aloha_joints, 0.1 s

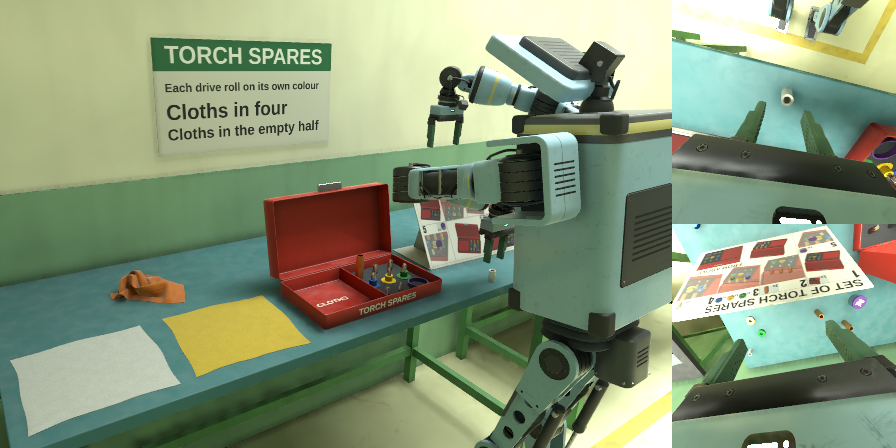R joints 114 11 -91 49 -80 101 -141, 579 -117 360, 1 0 -100, 0 100 0, 110. L joints 84 5 -99 111 -108 86 -72, 268 -46 78, 1 0 -100, 0 100 0, 50. Torso joints 514. Base. Camera -646 1194 665, 77 -55 -32, -58 -82 4
[1.464, 0.093, -1.731, 1.936, -1.882, 1.497, -1.265, 0.45, 1.995, 0.190, -1.583, 0.860, -1.391, 1.767, -2.457, 1.00, 0.514, 0.000, 0.000, 0.000]

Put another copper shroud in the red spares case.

[1.431, 0.099, -1.769, 1.928, -1.924, 1.468, -1.269, 0.38, 1.995, 0.189, -1.583, 0.859, -1.391, 1.767, -2.457, 1.00, 0.514, 0.000, 0.000, 0.000]
